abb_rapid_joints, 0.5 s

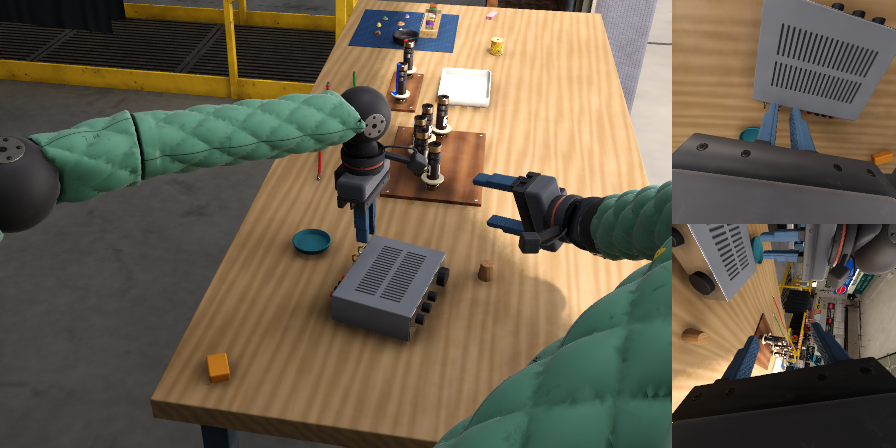R joints -48 136 13 86 57 46 127, 940 -428 172, 58 78 -25, -8 35 93, 73. L joints 98 -4 -100 51 105 -84 131, 934 -236 94, -1 -5 -100, -97 22 0, 17. Torso joints 572. Camera -88 -383 813, 81 16 -56, 19 -98 0
T_ROB_R: MoveAbsJ [-48.2,136.2,12.7,85.5,56.6,46.5,126.7], vmax, fine, tool0;
T_ROB_R: g_MoveTo 73.0;
T_ROB_L: MoveAbsJ [97.7,-4.4,-100.4,50.9,104.9,-83.8,131.0], vmax, fine, tool0;
T_ROB_L: g_MoveTo 17.3;
Set_torso [572.3];

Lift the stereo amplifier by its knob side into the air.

T_ROB_R: MoveAbsJ [-55.4,138.9,12.6,79.2,42.1,63.5,142.4], vmax, fine, tool0;
T_ROB_L: MoveAbsJ [97.8,-4.5,-100.4,50.8,104.9,-83.8,130.9], vmax, fine, tool0;
